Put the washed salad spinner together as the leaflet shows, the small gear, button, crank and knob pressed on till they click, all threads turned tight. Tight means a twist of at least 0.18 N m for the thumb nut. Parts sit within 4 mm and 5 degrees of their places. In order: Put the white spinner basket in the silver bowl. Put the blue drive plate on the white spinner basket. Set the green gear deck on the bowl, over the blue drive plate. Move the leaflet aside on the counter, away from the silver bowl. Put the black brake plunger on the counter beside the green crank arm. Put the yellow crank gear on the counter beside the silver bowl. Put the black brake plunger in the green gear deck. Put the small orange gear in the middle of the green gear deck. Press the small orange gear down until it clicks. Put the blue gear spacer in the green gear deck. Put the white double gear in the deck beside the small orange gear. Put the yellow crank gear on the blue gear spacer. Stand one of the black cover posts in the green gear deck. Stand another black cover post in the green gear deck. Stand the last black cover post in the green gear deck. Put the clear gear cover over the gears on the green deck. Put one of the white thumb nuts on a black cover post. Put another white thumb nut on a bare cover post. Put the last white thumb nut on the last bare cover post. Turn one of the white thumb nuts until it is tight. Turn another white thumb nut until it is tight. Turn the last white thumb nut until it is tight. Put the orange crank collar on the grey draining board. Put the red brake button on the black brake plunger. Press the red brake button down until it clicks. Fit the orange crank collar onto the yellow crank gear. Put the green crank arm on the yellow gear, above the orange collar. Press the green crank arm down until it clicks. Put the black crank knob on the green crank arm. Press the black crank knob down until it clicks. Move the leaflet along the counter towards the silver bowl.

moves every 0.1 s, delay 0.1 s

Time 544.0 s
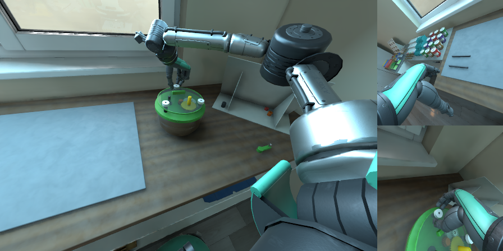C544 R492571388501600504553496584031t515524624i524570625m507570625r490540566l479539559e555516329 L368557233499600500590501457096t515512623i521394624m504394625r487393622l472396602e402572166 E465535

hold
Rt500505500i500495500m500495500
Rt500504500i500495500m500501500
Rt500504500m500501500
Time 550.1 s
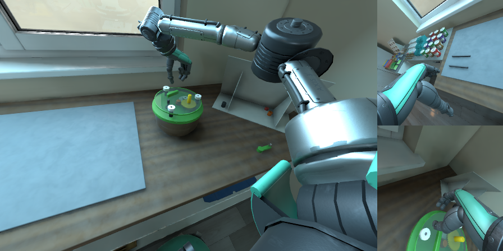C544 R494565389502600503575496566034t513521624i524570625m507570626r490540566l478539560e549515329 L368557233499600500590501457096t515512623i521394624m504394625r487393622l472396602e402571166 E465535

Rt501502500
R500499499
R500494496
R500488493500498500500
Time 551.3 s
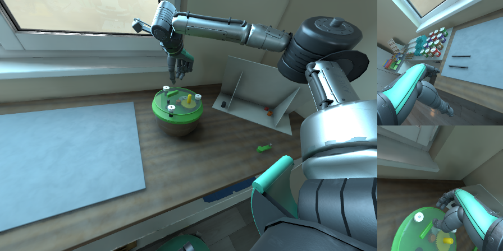C544 R494561382500600504540496591032t515523624i524570625m507570626r490540566l478539560e563512326 L368557233500600500590501457096t515512623i521394624m504394625r487393622l472396602e402572166 E465535

R500499493499481500500
R500500493499481501500
R500500493500481501500
R500500493500481500500
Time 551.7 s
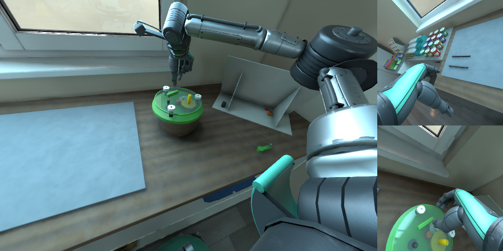C544 R493560379499600504514496599032t515523624i524570625m507570626r490540566l478539560e572514324 L368557233499600500590501457096t515512623i521394624m504394625r487393622l472396602e402572166 E465535

R500500494500481500500
R500500494500481500500e516502493
R500500494500481501500
R500499494500481501500
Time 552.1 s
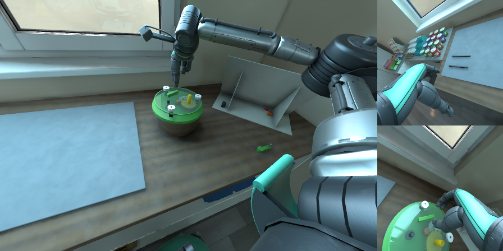C544 R493560376499600504486496599032t515523624i524570625m507570626r490540566l478539560e579517322 L368557233499600500590501457096t515512623i521394624m504394625r487393622l472396602e402572166 E465535

R500500494499481500500
R500500494499481500500
R500500494500481500500
R500500495500481501500
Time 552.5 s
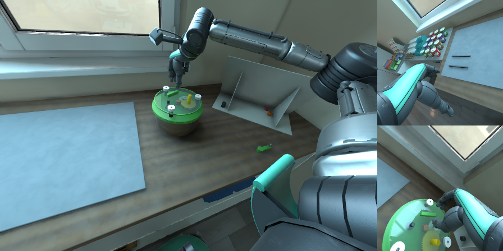C544 R493560374498600503460497591032t515523624i524570625m507570626r490540566l478539560e584519320 L368557233499600500590501457096t515512623i521394624m504394625r487393622l472396602e402572166 E465535

R500500495500481501500
R500500495500481500500
R501500494500481500500
R500500494499480500500
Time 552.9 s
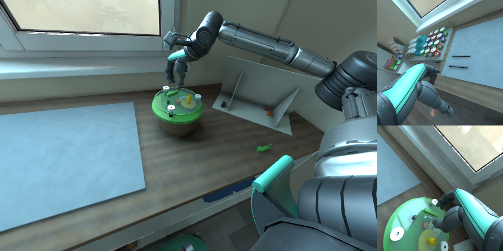C544 R493561372497600502436496577032t515523624i524570625m507570626r490540566l478539560e588522318 L368557233499600500590501457096t515512623i521394624m504394625r487393622l472396602e402572166 E465535

R500500494499480500500
R500500495500481500500
R500500495500481501500
R500500495500481501500
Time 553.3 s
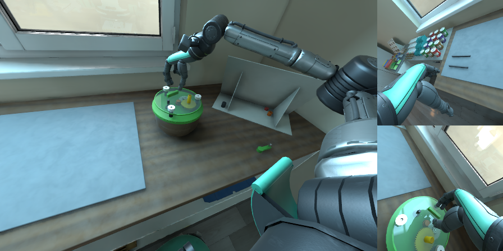C544 R493561369496600501418496556032t515523624i524570625m507570626r490540566l478539560e590523317 L368557233499600500590501457096t515512623i521394624m504394625r487393622l472396602e402572166 E465535

R500500495500481500500
R500500494500481500500e498497502
R500499494499481500500
R500499494500481500500
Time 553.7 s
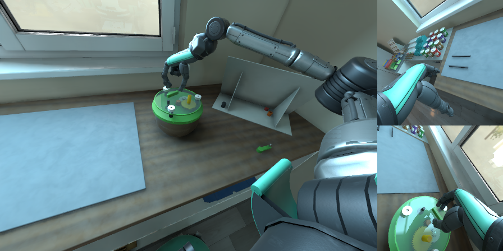C544 R493561367496600500405496532032t515523624i524570625m507570626r490540566l478539560e590524317 L368557233499600500590501457096t515512623i521394624m504394625r487393622l472396602e402572166 E465535

R500501494500480500500
R499500495500480500500
R500500495499481500500
R500500494499481500500
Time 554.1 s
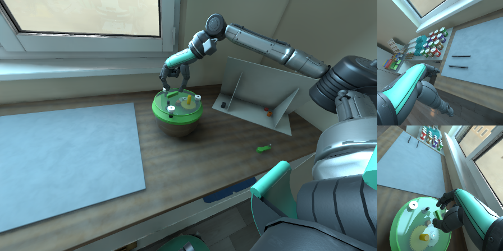C544 R493561365496600499400496504032t515523624i524570625m507570626r490540566l478539560e587524319 L368557233499600500590501457096t515512623i521394624m504394625r487393622l472396602e402572166 E465535

R500500494500481500500
R499500494500481500500
R500500494500481500500
R500500495500481500500e487496507
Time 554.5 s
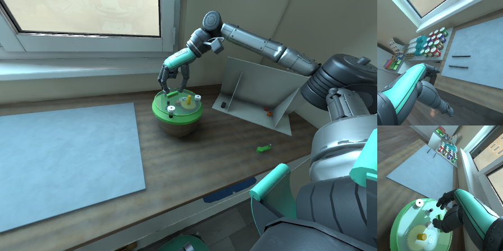C544 R492562362497600498403496477032t515523624i524570625m507570626r490540566l478539560e583524321 L368557233499600500590501457096t515512623i521394624m504394625r487393622l472396602e402572166 E465535

R500500495500481500500
R500500494500481500500
R500500493500481500500
R500500493499481500500
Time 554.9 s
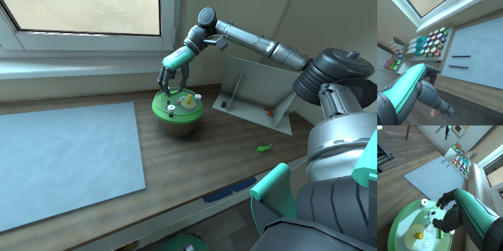C544 R493561360497600497413496451032t515523624i524570625m507570626r490540566l478539560e579523323 L368557233499600500590501457096t515512623i521394624m504394625r487393622l472396602e402572166 E465535

R499500494499481499500
R499501494500481499500
R499501493500481500500
R500500493500481500500e486497504
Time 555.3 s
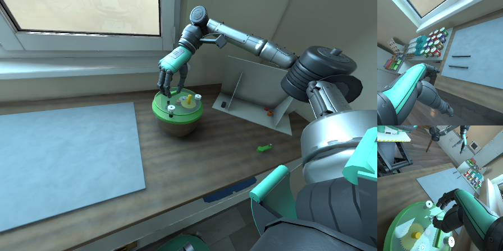C544 R492562357498600496429496429032t515523624i524570625m507570626r490540566l478539560e572523326 L368557233499600500590501457096t515512623i521394624m504394625r487393622l472396602e402572166 E465535

R500500492500481500500e486497504
R500500492500481500500e484497505
R499501492500481499500
R499501492500481499500
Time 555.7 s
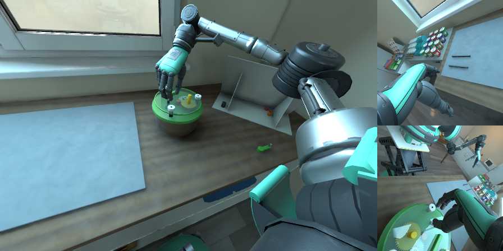C544 R492562354499600496451496413032t515523624i524570625m507570626r490540566l478539560e567522328 L368557233499600500590501457096t515512623i521394624m504394625r487393622l472396602e402572166 E465535

R500502490500481500500
R500502489500482500500
R500505489500487500500
R499507489500492500500
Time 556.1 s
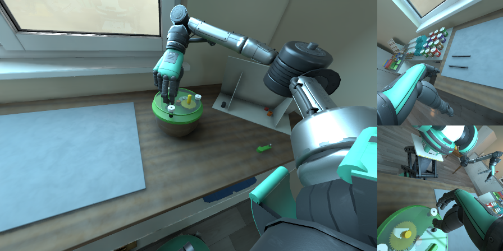C544 R492563350500600496476497403032t515523624i524570625m507570626r490540566l478539560e562523329 L368557233499600500590501457096t515512623i521394624m504394625r487393622l472396602e402572166 E465535

R500505493
hold
hold
hold
R501505501
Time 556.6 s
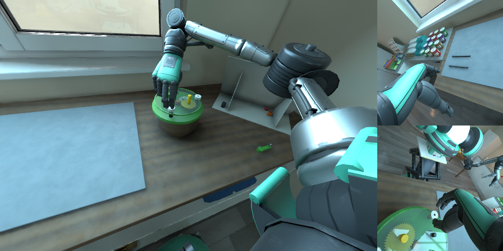C544 R492565348500600496480497402032t515523624i524570625m507570626r490540566l478539560e562524329 L368557233499600500590501457096t515512623i521394624m504394625r487393622l472396602e402572166 E465535

R502510501
R502514502e501501500
R501514501
R501511500
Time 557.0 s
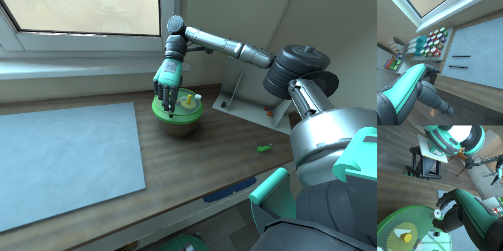C544 R493569348500600496480496402032t515523624i524570625m507570626r490540566l478539560e562524329 L368557233499600500590501457096t515512623i521394624m504394625r487393622l472396602e402572166 E465535

R501509500
R500504500
hold
hold
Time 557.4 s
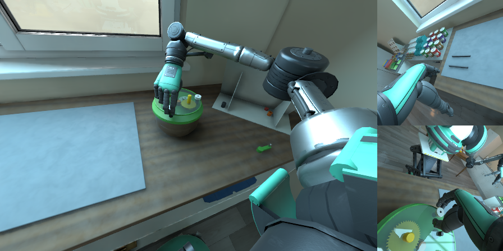C544 R493572348500600496480497402032t515523624i524570625m507570626r490540566l478539560e562525329 L368557233499600500590501457096t515512623i521394624m504394625r487393622l472396602e402572166 E465535

R500501500
R500502500
R500503500t500501500
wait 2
R500499500t500506500i500495500m500494500
R499496499t500510500i500491500
R499495499t500505500i500496500m500494499
Rt500504500i500495500m500500499
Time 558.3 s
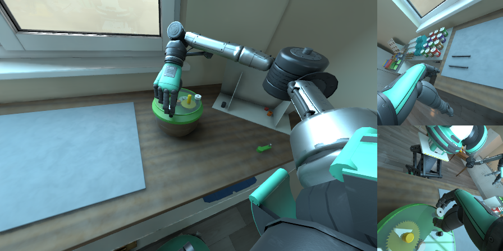C544 R493571348500600497480497402024t515528624i524566625m507567626r490540566l478539560e562525329 L368557233500600500590501457096t515512623i521394624m504394625r487393622l472396602e402572166 E465535

Rt500503499i500498500m500496499
Rt501511497i499495499m499493498r500501498l501500498
Rt501517494i499492497m499490496r500500497
Rl501500497
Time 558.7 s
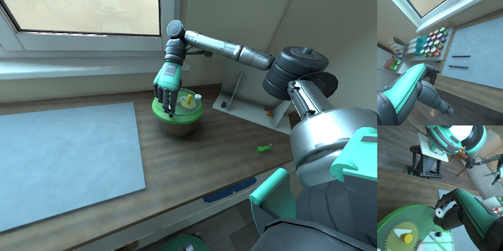C544 R492571348500600496480496402020t515530624i524564626m507565626r490540566l479539559e562525329 L368557233499600500590501457096t515512623i521394624m504394625r487393622l472396602e402572166 E465535

R500499500500508500500t501514496i499493498m500492497r500500497
R500499499500523500500r500500497l501500497
R500499499500538500500
R500499499500549500500t502515496r500500497l500500498e545500485
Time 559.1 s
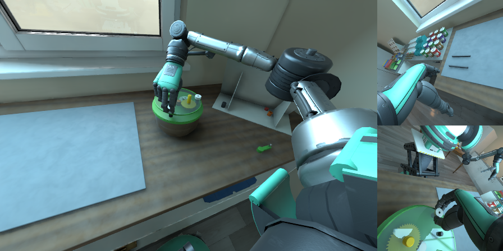C544 R492571348500600496466497406018t515530624i524562625m506564625r490540562l479539556e566526328 L368557233500600500590501457096t515512623i521394624m504394625r487393622l472396602e402572166 E465535

R500500499500554500500t502517495i498492498m500491497l500500498
R499500498500556500500t503519494i498491497m500490497r500501497l500500498
R499500499500556501500l500501498
R498500499501555501500t503520493r500501498
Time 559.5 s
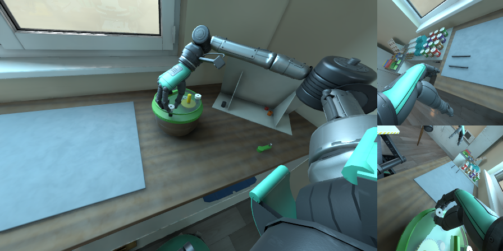C544 R492570348499600497412498452017t515531624i524562625m507564625r490540559l479539553e584526321 L368556233499600500590501457096t515512623i521394624m504394625r487393622l472396602e401571166 E465535

R498500499501554501500m499490496l500501499
R498500499500551501500e518500486
R498500500500549501500r500501499l500501499
R498499500501549500500
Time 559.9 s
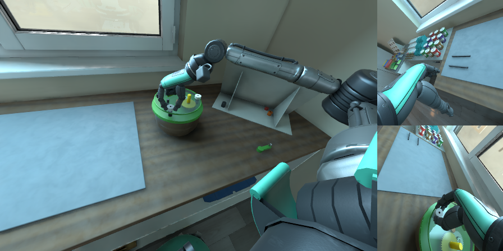C544 R491571348497600499404497526017t515531624i524562625m506563625r490541557l478541552e595528313 L368557233499600500590501457096t515512623i521394624m504394625r487393622l472396602e401572166 E465535

R498499500501550499500
R498499501501552499500r499502499e479488517
R498499501501554500500
R498499502501556500500
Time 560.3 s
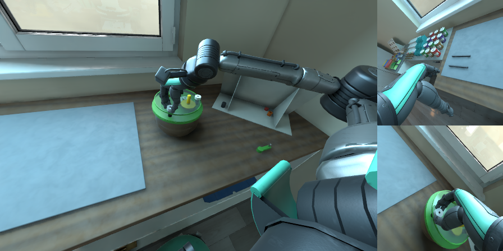C544 R491571348497600501444497582017t515531624i524562625m506563625r490542556l478541551e592526315 L368557233499600500590501457096t515512623i521394624m504394625r487393622l472396602e402572166 E465535

R498499502501557499500e446479527
R499499502501557498500
R499498501501556498500t501517494i499492497m500492497e441483517
R499499501500551499500t500507498i499497499m500497499e448478509 Le501500500
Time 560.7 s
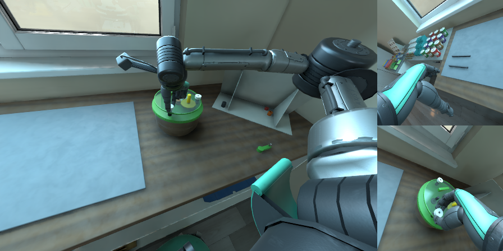C544 R490571348498600503520497598017t516531624i524562625m506563625r490543556l478541551e573518325 L368556233499600500590501457096t515512623i521394624m504394625r487393622l472396602e401571166 E465535

R500498501500544499500t500499500i500501500m500501500e457472501
R501498500500528498500e472478498
R501498500500512499500t501499500i500502500m500502500
Rt501499500i500502500m500502500
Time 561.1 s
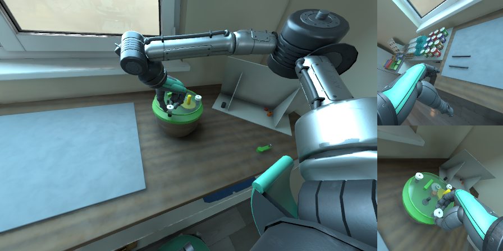C544 R490571349501600504572497570021t515529624i524563625m506565626r490543556l478541551e556510327 L368557233499600500590501457096t515512623i521394624m504394625r487393622l472396602e402572166 E465535

Rt501496500i500505500m500504500
Rt500495500i500505500m500504500r500499502l500499504
Rr500498506l500499503
Rt500498500r500498504l501498506
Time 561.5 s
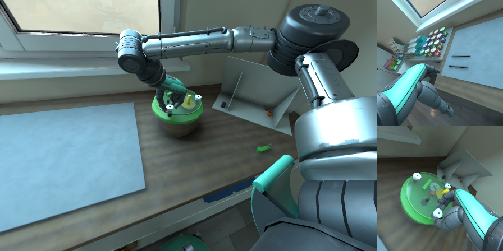C544 R490571349501600504573497568028t515525624i524568625m506569626r490543556l478541552e555509327 L368557233499600500590501457096t515512623i521394624m504394625r487393622l472396602e402572166 E465535

R499500499500492500500r500498506l501499504e503493497
R499499499500477500500r500499505l500500503e515487493
R499498499500462500500t500501500l500500502
R500498499500452500500
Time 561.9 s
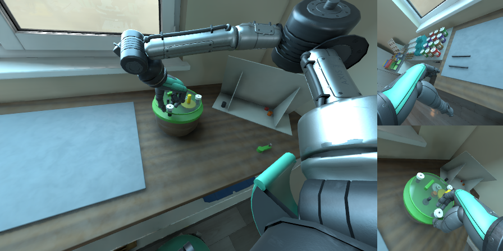C544 R490570349501600504563497578032t515523624i524569625m506570626r490540563l478539557e558506325 L368557233500600500590501457096t515512623i521394624m504394625r487393622l472396602e402572166 E465535

R501500498500447500500r500500501l501500501
R501500498500446501500r500500501l501500501
R501500499499445501500
R501500499500445501500e550527478
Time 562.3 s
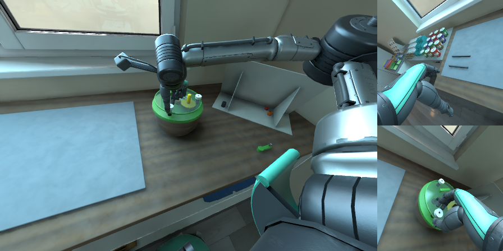C544 R490570348499600503496497600031t515524624i524569625m506570626r490540565l479540559e577512321 L368556233499600500590501457096t515512623i521394624m504394625r487393622l472396602e401571166 E465535

R501500499500446501500
R501499499500449501500
R501500500500452501500
R501500501499453502500
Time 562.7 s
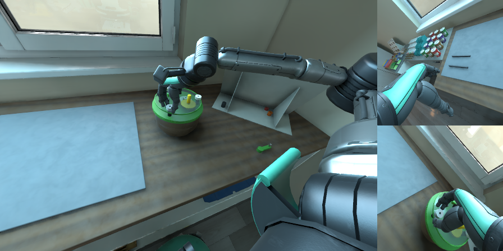C544 R490570348498600501428498570031t515524624i524569625m506570626r490540566l479539559e593522314 L368557233499600500590501457096t515512623i521394624m504394625r487393622l472396602e401572167 E465535

R501500501499454502500
R501499501499453501500
R501499501499452501500
R501499501499449501500
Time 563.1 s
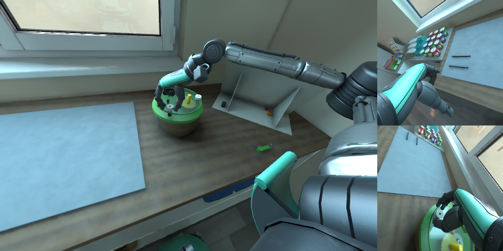C544 R491570348497600499401497511031t515524624i524569625m506570626r490540566l479539559e594524314 L368557233499600500590501457096t515512623i521394624m504394625r487393622l472396602e401572166 E465535

R501500501499447500500m501499499e464492522
R500499501499445500500t500505500i500495500m501494499
R500499501499445500500m500495500
R500500500499449500500i500495500m500495500e452496518
